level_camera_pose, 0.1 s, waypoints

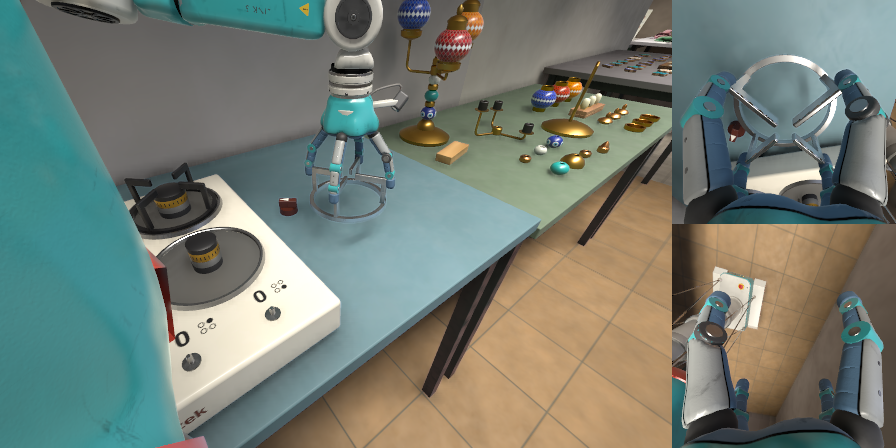R 407 -8 -234, 1 100 1, 15 1 -99, 126, tips 0 -73 123, 72 0 123, 0 72 123, -72 0 123. L 20 230 429, 0 100 -1, 95 0 -33, 123, tips 0 70 123, 67 0 123, 0 -67 124, -69 0 123. Base. Head 52 38. Camera 340, 0 61 79, 100 0 0
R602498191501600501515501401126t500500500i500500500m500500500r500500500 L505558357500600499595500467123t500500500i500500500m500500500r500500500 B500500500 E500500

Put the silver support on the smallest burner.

R602498192 L512543352500600499595500468108t500464503i438502492m501560494r561502495 E495498
